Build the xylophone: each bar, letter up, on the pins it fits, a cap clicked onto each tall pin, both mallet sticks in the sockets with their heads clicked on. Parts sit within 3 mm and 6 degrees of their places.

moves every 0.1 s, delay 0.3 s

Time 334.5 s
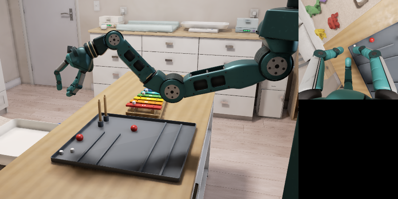C520 R426584507452587490585549518029t500477652i520511653m480511652e521583508

R500536495500499500500
R500545493
R501551492500499500500
R501554492500498500500
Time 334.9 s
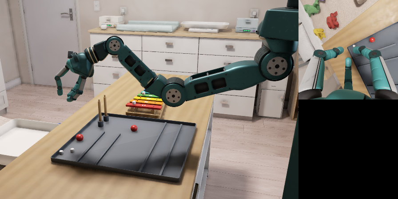C520 R427591506452587490585549518029t500477652i520511653m480511652e522588507

R501553493
R501546494
R501537495
R501524496
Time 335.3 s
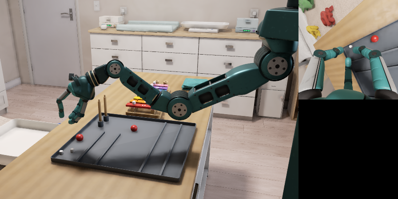C520 R427612503452587489585549520029t500477652i520511653m480511652e528600505

R501514498
R500507500500499500500
R500504500
hold
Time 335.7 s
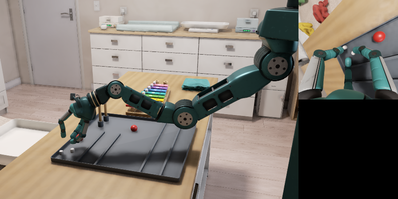C520 R427628500452587489585549520029t500477652i520511653m480511652e532607504

R500501500
hold
hold
hold
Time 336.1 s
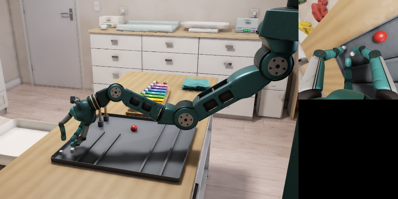C520 R427630500452587488584549521029t500477652i520511653m480511652e532607504

R500500499500498500500
R500502499500496500500
R501504499500494500500
R501504498500492500500
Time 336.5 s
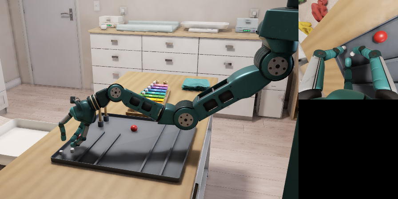C520 R427630500452587488584549521029t500477652i520511653m480511652e532607504

R500504498499490500500
R500504498499489500500
R500504499500490500500
R500504498500492501500
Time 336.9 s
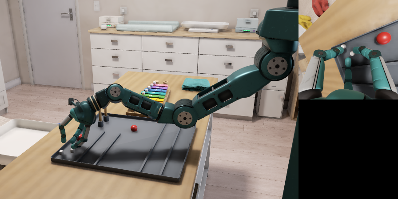C520 R427632499454587483582549530029t500477652i520511653m480511652e532607505

R500507498500494500500
R500509499500497500500
R500507500
R501506500t500502500i497498500m502499500
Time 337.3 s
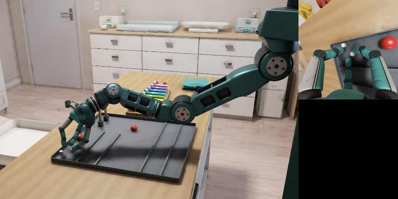C520 R427634498456587477577550540029t500477652i520511653m480511652e530604508

R500503500t500508500i493496500m507496500
R500503500t500504500i498499499m503498499
Rt500504498i494497497m506497497
Rt500505498i491495496m509495496
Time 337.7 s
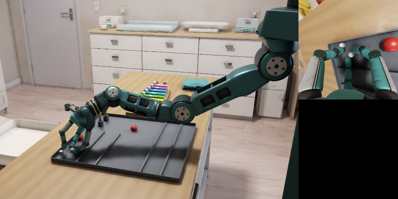C520 R427637498456587476576550542027t500478652i518511653m481511652e530604508

hold
Rt500504499
hold
hold
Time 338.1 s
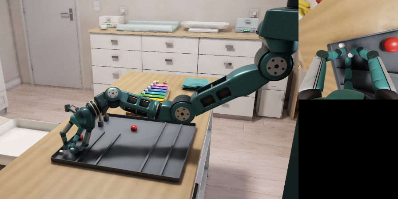C520 R427638498456587476576550542015t500485650i514508651m486508651e530604508

hold
R500498500
R500496500
R500494500
R500493500
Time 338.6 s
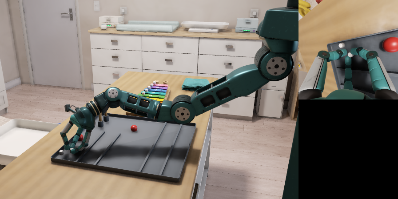C520 R427638498456587476576550542013t500487650i514508652m486508652e530604508

R500493500
R500494500
R500496500
hold
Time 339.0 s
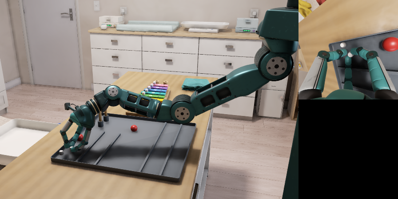C520 R427635498456587476576550542013t500487650i514508652m486508652e530603508

hold
hold
hold
hold
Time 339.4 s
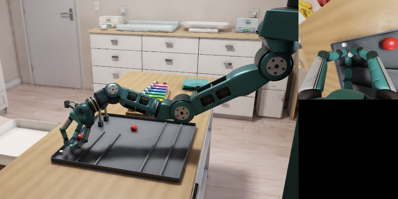C520 R427634498456587476576550542013t500487650i514508652m486508652e530603508

R503493504
R506484510
R509474516
R512466521
R516460529500501500500
R520459535
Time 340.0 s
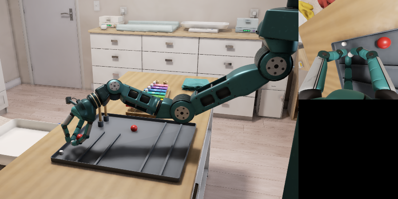C520 R429629501456587476576550542013t500487650i514508652m486508652e530603509

R523465542500501499500
R526474547500501499500
R529485551500501500500
R530494552500502500500
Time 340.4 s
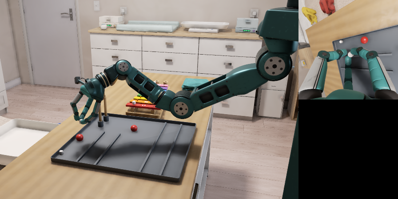C520 R436612514456587477576550541013t500487650i514508652m486508652e531602516

R530499553
R530500553500501499500
R530500553500501499500
R530500553500502500500
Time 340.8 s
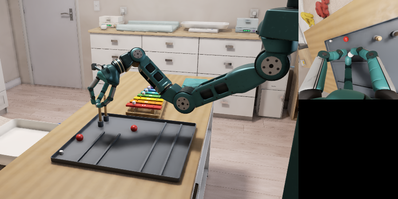C520 R449607536455587478577550539013t500487650i514508652m486508652e536602528

R530500553
R530500553500501500500
R530500554500502499500
R530502553
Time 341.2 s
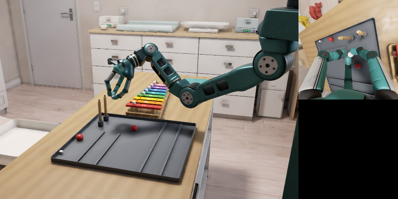C520 R462607559455587479578550537013t500487650i514508652m486508652e544602541

R529507552500501500500
R527513549500501500500
R522522538
R515528525
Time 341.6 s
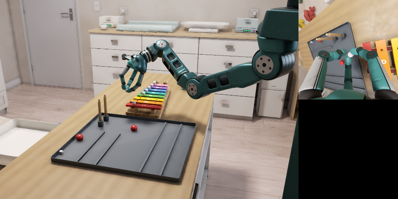C520 R476607582455587480579550535013t500487650i514508652m486508652e552597554

R507524513501501500500
R503515506
R501508501
R500504501
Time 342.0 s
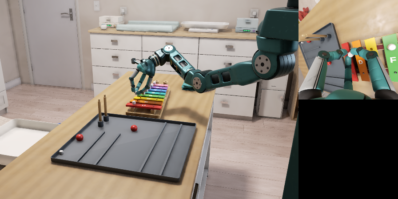C520 R484617597454587480579550535013t500487650i514508652m486508652e559594561

hold
R500500500
hold
hold
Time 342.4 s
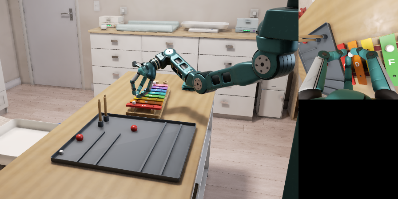C520 R484621598454587481580550535013t500487650i514508652m486508652e560595561

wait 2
R500503500
R500506500
R500507500
R500506500
R500506500
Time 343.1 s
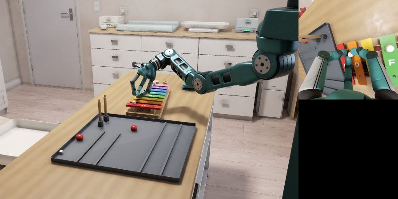C520 R485621598454587481580550535013t500487650i514508652m486508652e560595561

R500505500
R500503499
hold
R500500500
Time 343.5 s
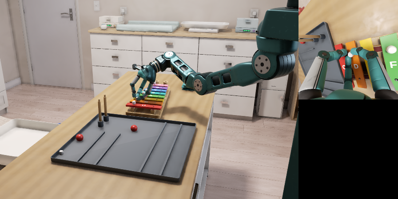C520 R485624598454587481580550535013t500487650i514508652m486508652e560596561

hold
hold
hold
Rt500498500i495497497m505497497
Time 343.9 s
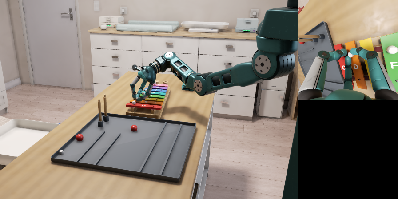C520 R485625598454587481580550534013t500487650i514508652m486508652e560596560

Rt500494502i500500499m499500499
Rt500491502i505503500m495503500
Rt500492502i506503500m494503501
Ri506503501m495503501
Ri503502501
